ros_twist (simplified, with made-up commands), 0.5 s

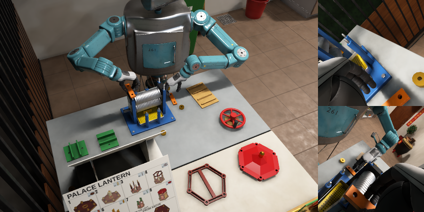R 491 -188 249, 0 2 -100, -29 96 2, 19, tips 15 29 124, 21 62 125, 4 63 125. L 368 51 68, 0 0 -100, -22 98 0, 41, tips 15 -19 125, 22 -75 125, 4 -75 125. Base. Camera 1457 -159 1246, -64 8 -76, 12 99 0

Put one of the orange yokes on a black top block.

right_twist: {linear: {x: 0.000, y: -0.001, z: -0.014}, angular: {x: 0.00, y: 0.00, z: 0.00}}
right_gripper: {position: 0.004}
right_thumb: {thumb_x: 0.000, thumb_y: 0.000, thumb_z: 0.000}
right_index: {index_x: 0.000, index_y: 0.000, index_z: 0.000}
right_middle: {middle_x: 0.000, middle_y: 0.000, middle_z: 0.000}
left_twist: {linear: {x: 0.000, y: 0.000, z: 0.000}, angular: {x: 0.00, y: 0.00, z: 0.00}}
left_gripper: {position: 0.041}
left_thumb: {thumb_x: 0.000, thumb_y: 0.000, thumb_z: 0.000}
left_index: {index_x: 0.000, index_y: 0.000, index_z: 0.000}
left_middle: {middle_x: 0.000, middle_y: 0.000, middle_z: 0.000}
cmd_vel: {linear: {x: 0.000, y: 0.000}, angular: {z: 0.000}}
